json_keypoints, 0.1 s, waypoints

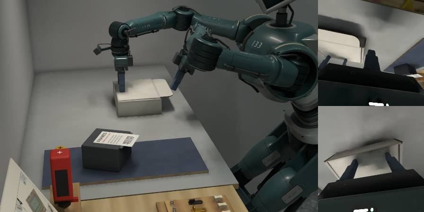R 587 -110 873, 1 0 -100, 10 -99 0, 80. L 396 32 914, 44 4 -90, -9 100 0, 0. Base. Camera 495 1671 1505, -3 -93 -38, -100 3 -1
{"right": {"points": [585.8, -110.4, 993.1, 581.4, -60.3, 873.1, 591.7, -160.2, 873.1]}, "left": {"points": [342.9, 27.8, 1021.7, 395.0, 42.2, 914.1, 396.8, 22.3, 914.2]}, "base": [0.0, 0.0, 0.000]}

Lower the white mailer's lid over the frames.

{"right": {"points": [585.4, -110.2, 986.2, 580.5, -59.8, 866.5, 590.8, -159.1, 866.0]}, "left": {"points": [343.1, 27.5, 1020.2, 396.2, 42.2, 913.2, 398.1, 22.2, 913.3]}}
